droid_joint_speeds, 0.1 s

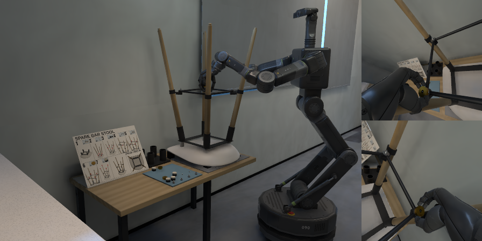R joints 71 19 -47 68 30 -87 39, 664 -178 1047, 0 -4 -100, 98 -18 0, 27, tips 15 29 124, 25 70 126, 6 71 125, -9 40 63, -21 40 56. L joints 67 23 -44 78 37 -87 29, 631 166 1048, -1 3 -100, -100 7 1, 26, tips 17 -28 124, 23 -68 125, 6 -70 125, -9 -40 64, -21 -40 57. Torso joints 344. Base. Camera 552 2115 1266, 12 -97 -21, -99 -13 0

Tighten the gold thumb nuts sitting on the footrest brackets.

[0.05, 0.16, 0.21, -0.46, 1.38, 0.54, -2.42, 0.70, 0.000, 0.000, 0.000, 0.000, 0.000, 0.000, 0.002, -0.015, -0.010, 0.000, 0.000, 0.000, 0.000, 0.000, 0.000, 0.14, -0.49, -0.14, -0.40, -0.94, -0.86, 1.64, 0.73, 0.000, 0.000, 0.000, 0.000, 0.000, 0.000, 0.000, 0.000, 0.000, 0.000, 0.000, 0.000, 0.000, 0.000, 0.000, 0.000, 0.000, 0.000, 0.00]
